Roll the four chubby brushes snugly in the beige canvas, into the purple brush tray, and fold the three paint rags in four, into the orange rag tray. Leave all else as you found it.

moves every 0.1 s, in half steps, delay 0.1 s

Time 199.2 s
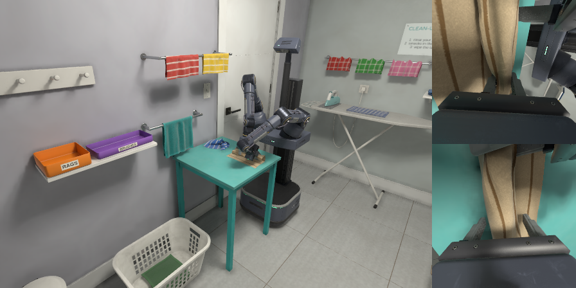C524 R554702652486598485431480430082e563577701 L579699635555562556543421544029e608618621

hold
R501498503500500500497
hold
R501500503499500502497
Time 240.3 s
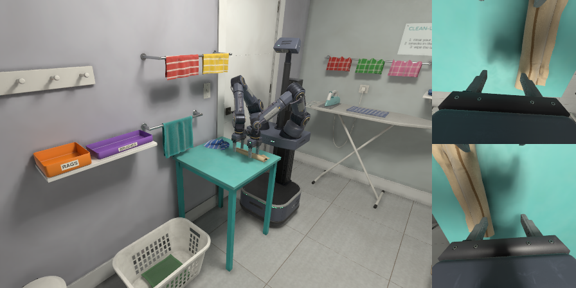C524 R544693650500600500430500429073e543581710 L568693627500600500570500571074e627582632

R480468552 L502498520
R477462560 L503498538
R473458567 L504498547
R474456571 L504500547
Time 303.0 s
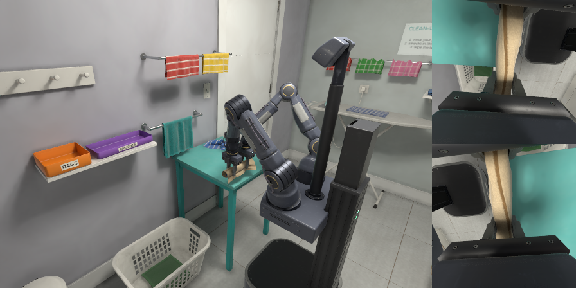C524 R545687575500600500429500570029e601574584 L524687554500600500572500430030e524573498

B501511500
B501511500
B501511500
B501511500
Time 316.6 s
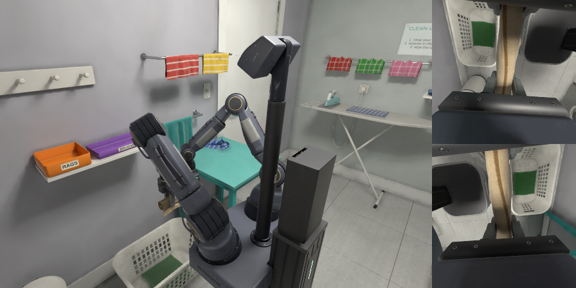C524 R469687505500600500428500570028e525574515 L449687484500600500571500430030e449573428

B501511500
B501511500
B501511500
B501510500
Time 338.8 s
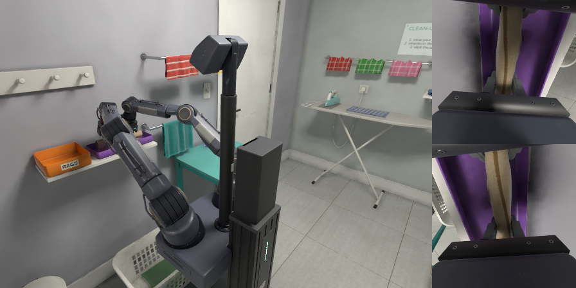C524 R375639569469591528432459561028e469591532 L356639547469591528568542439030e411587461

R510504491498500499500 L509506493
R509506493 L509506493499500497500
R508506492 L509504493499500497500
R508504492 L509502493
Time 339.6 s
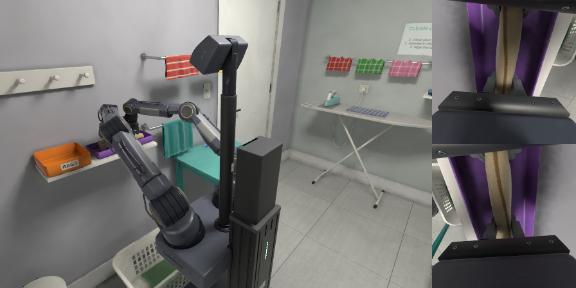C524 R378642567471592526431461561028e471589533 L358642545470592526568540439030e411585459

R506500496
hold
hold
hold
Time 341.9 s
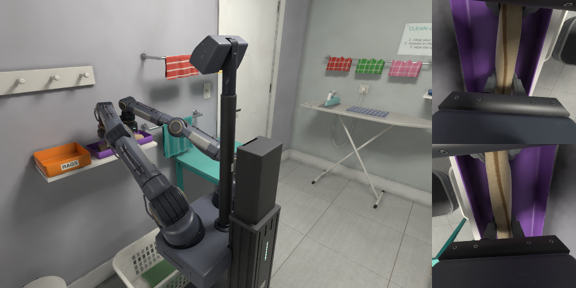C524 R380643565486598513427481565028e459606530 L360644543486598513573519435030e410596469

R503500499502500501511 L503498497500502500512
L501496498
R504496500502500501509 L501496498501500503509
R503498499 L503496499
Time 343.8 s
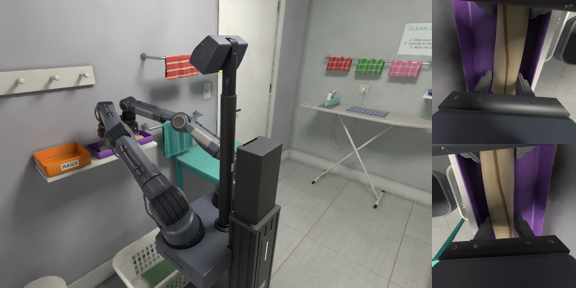C524 R380643565484598514427479565054e462601531 L360643544485598514572521434054e410595468

hold
R503498497500500500503 L503498499501500503504
R505498498502500501507 L503498499501500503507
R505496498 L503496497
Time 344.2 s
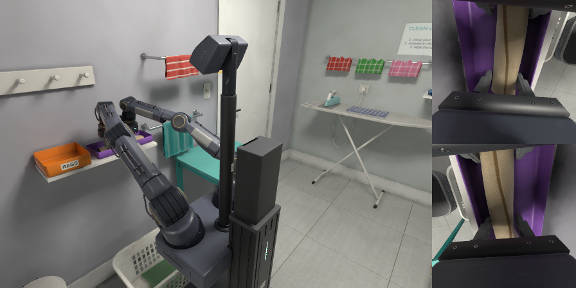C524 R380643565484598514427479565054e462601531 L360643544484598515572522434054e410594468

R504494500501500503500 L503496497502500501500
R503490497503500503500 L503490497503500503500
R506482496504500506500 L503482497505500504500
R506478496504500506500 L505476498505500504500
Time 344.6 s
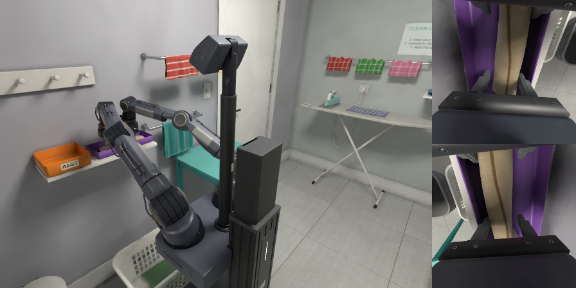C524 R380642565483597516427477565061e464598532 L360642543483597516572523435061e410592466

R505478498504500506500 L505476498506500507500
R503478497506500507500 L503478497506500507500
R503476497506500507500 L504476495506500507500
R506470496508500508500 L507470494508500508500
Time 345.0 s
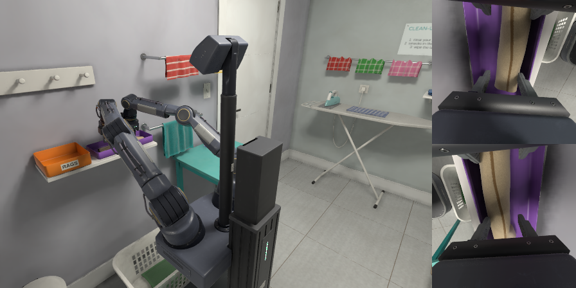C524 R381637565478596520429470563061e469591532 L361637543478596520571530436061e412587462

R509462493510500511500 L509462493510500511500
R512456492512500514500 L510458491510500513500
R510460491510500513500 L509460493510500513500
R507476494 L506476496
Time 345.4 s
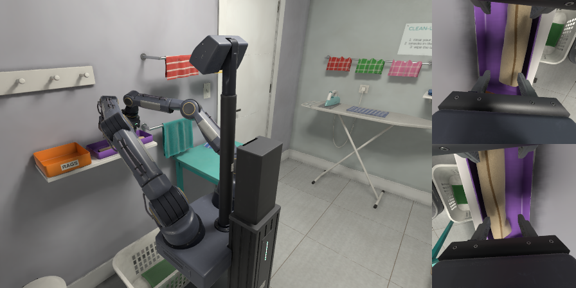C524 R382629564470592526431460561061e477582530 L362629542470592526568540438061e415579455

L503490497
hold
hold
hold
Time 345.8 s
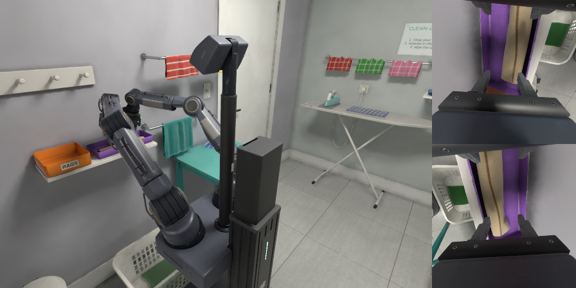C524 R382627563469591528432458560061e477581530 L362627541469591528567542439061e415579454

hold
R502498501
R500498500
hold
hold
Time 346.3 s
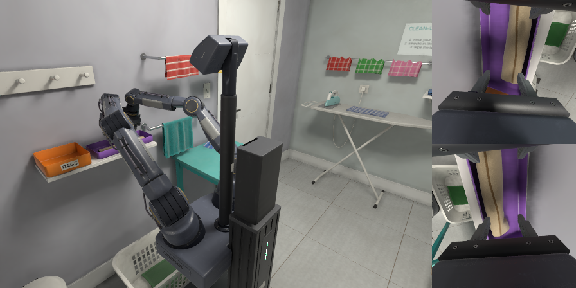C524 R382627563469591527432458561061e477582530 L362627541469591528567542439061e415579454

hold
R515482496507500505497 L509484489505500504500
R527466492509500510500 L518468479509500510497
R539448486510500513500 L526448470512498514500
R540442487510500513500 L528440471512498512500
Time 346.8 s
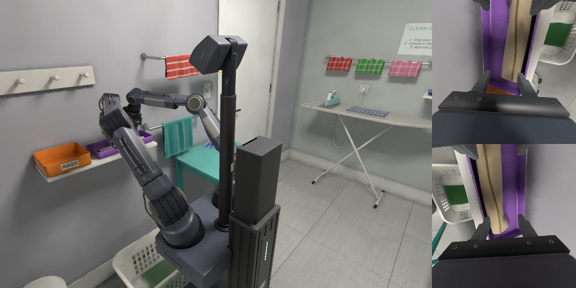C524 R386623562465588531434453559060e485574529 L365623539465588532565547441061e418572447

R540434489510500511500 L526432470510500511500
R540426489510500511496 L524426469510500513500
R540416489510498511500 L524416469510500513496
R541410491510498513500 L524408469510498511500
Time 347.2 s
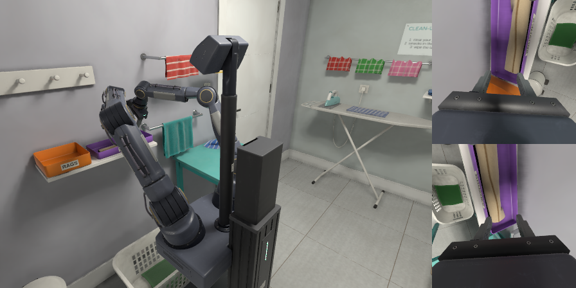C524 R394608560457582538439443554054e498566526 L370609532457582538561558446054e425565436

R536406492510500513500 L523404473510498511500
R534402493510500511496 L519404476510500513497
R531402494510500511500 L517402477510500513500
R528404495510500511500 L516404478510500511500
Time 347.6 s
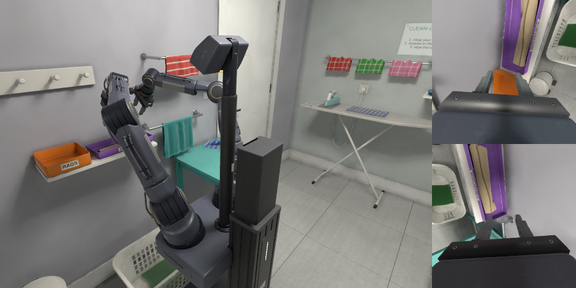C524 R401588558450575544444434549050e507562523 L374589527450574544556567451051e430562428

R526406496510500513500 L515406480510498511500
R523410497510500513497 L512410481510498513496
R519420497512500512500 L511418485510500513500
R516426498512500512500 L509426489510500511500
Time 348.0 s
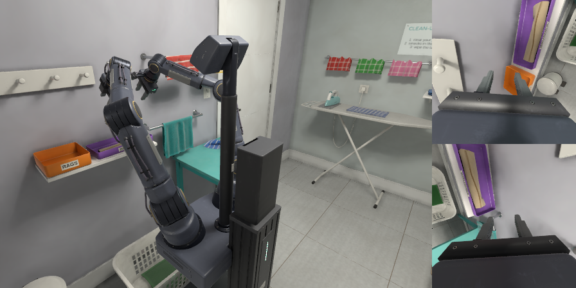C524 R406571558444568548449426545047e511560521 L376571523444567548551574456047e433560426

R513436499510498513500 L507436490510498511500
R512448498508498512500 L505448493510500511500
R507468499506500507500 L502468494507500509500
R503488499504500502497
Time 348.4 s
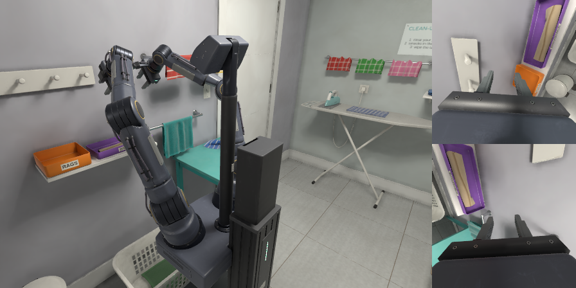C524 R408557557438559552456419538047e514559519 L377557521439559553545581462047e435559424

hold
R503500499
L503498499
hold
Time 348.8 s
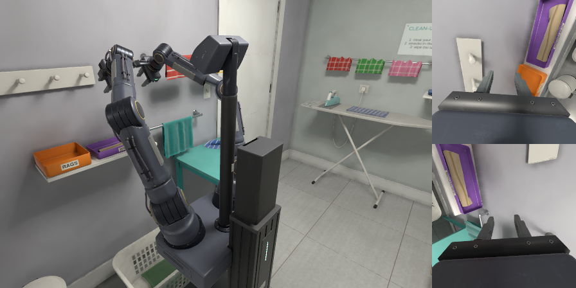C524 R408556558438557553456418537044e514559519 L377556521438557553543582463047e435559424

hold
hold
R503496499 L503496499
R503488499e498490504 L503486499e492490503
R501474498e500474504 L503474499e493476501
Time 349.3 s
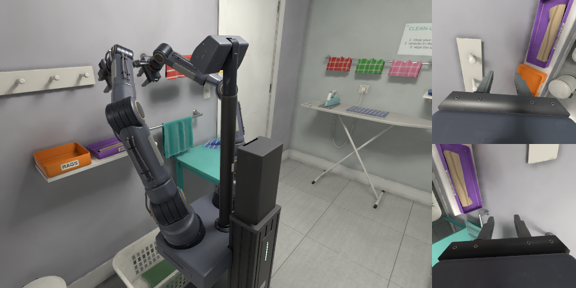C524 R408555558438557553456418537044e514558519 L377556521438557554543582463047e435559424

R503460499e499462502 L501462498e497462501
R503450499e496458500 L503450499e499458506
R503444499e492458499 L503444499e498458510
R501448498e494458499 L503450499e499458508
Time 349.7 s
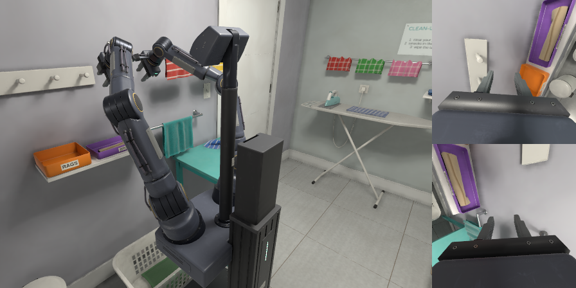C524 R409547558438558553456418537044e513550519 L377547521438557553543582463047e434550425

R501456498e497458501 L503456499e498458504
R503458499e499458502 L503458497e499458502
R503458499e500458500 L502458496e499458502
R503456499e500458500 L503456499500500500500e501458503
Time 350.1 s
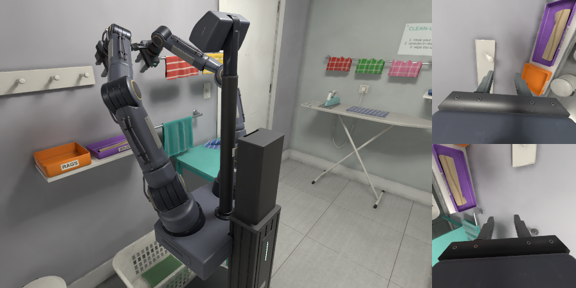C524 R408538557438558553456418537044e512543520 L377538521438557553543582463047e434544425

R503458497e500458500 L503458499e499458502
R503460499e502458501 L503458499e499458502
R503458499e500458500 L501458498e500458500
R503456499e497458501 L503456499e499458502
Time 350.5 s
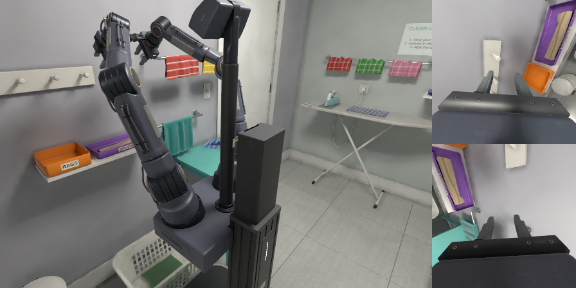C524 R408528558438558553456418537044e513532519 L377528521438557553543582463047e434532425

R502458496e497458501 L503458499e499458502
R501460498e502458501 L503460499e498458499
R503470499e507456503 L503470497e501458494
R503482499e506472502 L502482496e501472494
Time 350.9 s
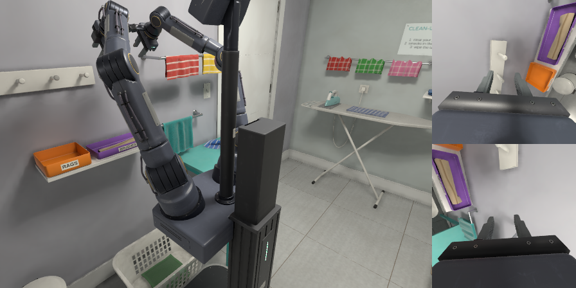C524 R408521557438558553456418537044e513525519 L377521521438557553543582463047e434526425

hold
hold
hold
hold
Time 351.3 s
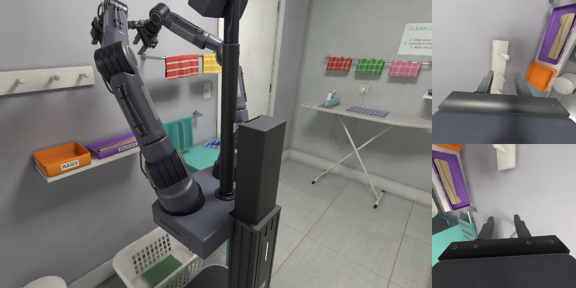C524 R408519558438557553456418537044e514522520 L377519521438557553543582463047e434522424

hold
B498497500
L503498499 B491489500
B482478499
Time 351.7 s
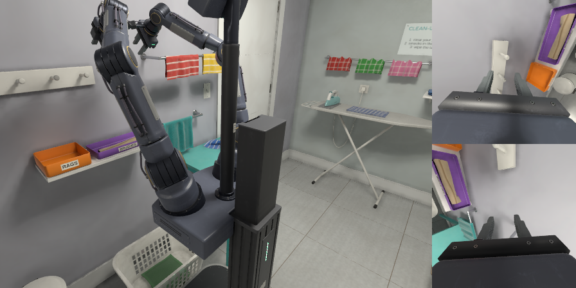C524 R409519558438558553456418537044e516522520 L378519521438557553544582463047e437522424

B473467498
B467459498
B462454499
B461453499
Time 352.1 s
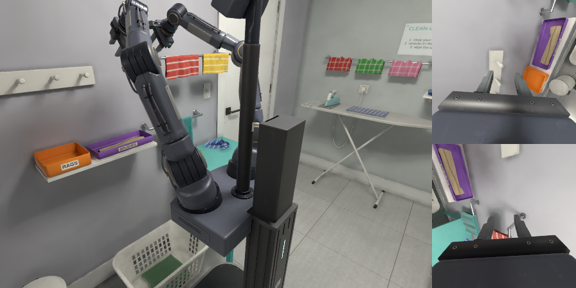C524 R429518561438557554456418537044e531522523 L397518525438557554543582462047e451522427

B463456498
B468462498
B475469498
R497500497 B484479499
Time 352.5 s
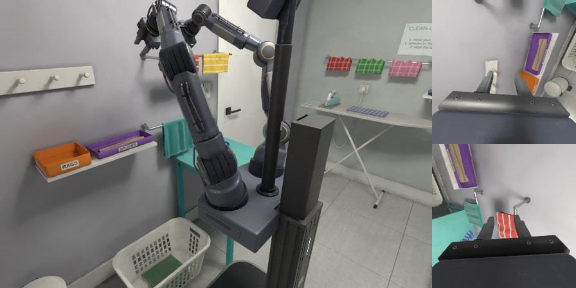C524 R454518566438557554457418538044e558522527 L423518530438557554543582462047e478522432

B493491500
B499492500
B501481500
B501466500
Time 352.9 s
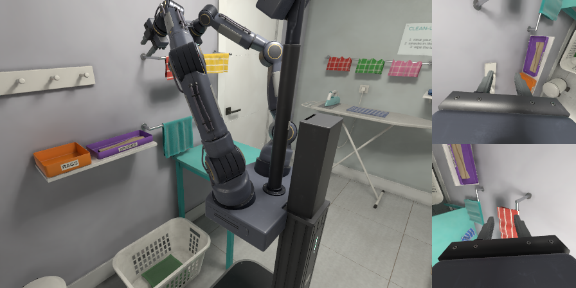C524 R457519567439558554456418537044e563522530 L425519531438557554543582463047e483522435

B501452499
B501444499
B501440500
B502439500
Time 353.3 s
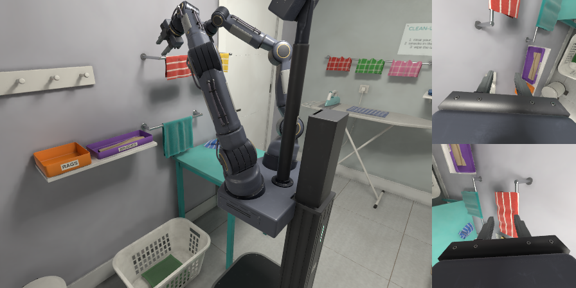C524 R472519585438557554457418538044e575522543 L440519549438557554543582462047e494522448

B502441499
B501447499
B501457499
B501468500
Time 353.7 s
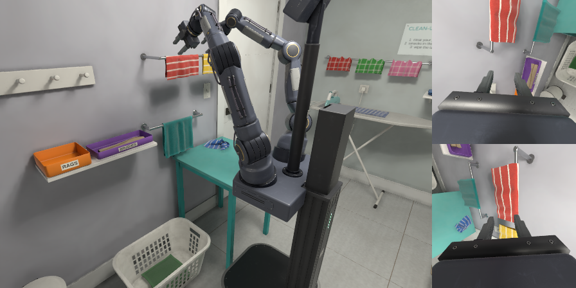C524 R489519605438557554457418538044e593522565 L457519569438557554543582462047e513522470

B500484500
B502491500
B508486500
B516474500
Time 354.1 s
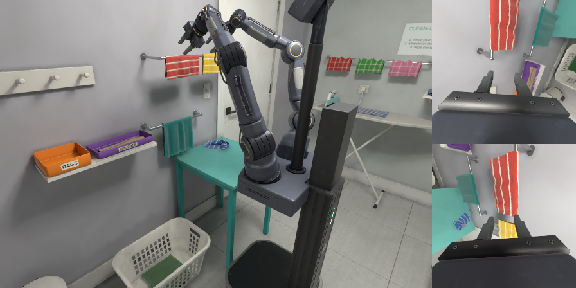C524 R491518608439557554457418537044e596522569 L459518572438557554543582462047e516522474

B520466500
B518467500
B512477500
hold
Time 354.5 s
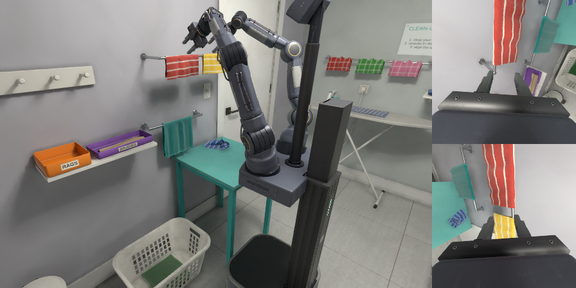C524 R495519627439558554457418538044e600522585 L463519591438557554543582461047e519522491

hold
hold
hold
hold
